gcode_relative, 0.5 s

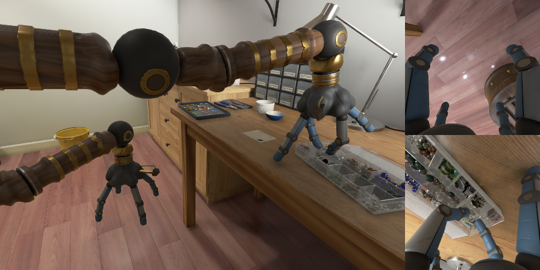R 978 -455 790, 19 -10 -98, 47 88 0, 24, tips 0 -22 179, 141 0 162, 0 22 178, -144 0 159. L 586 22 497, 0 0 -100, 0 -100 0, 195, tips 0 110 179, 110 0 179, 0 -110 179, -110 0 179. Camera 345 -670 1051, 60 70 -37, 76 -65 1

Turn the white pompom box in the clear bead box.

T1 G91 G1 X-0.3 Y0.0 Z-9.2 A-0.2 B0.1 C0.0 S24.8
T1 M100 (index) -0.9 0.0 1.2
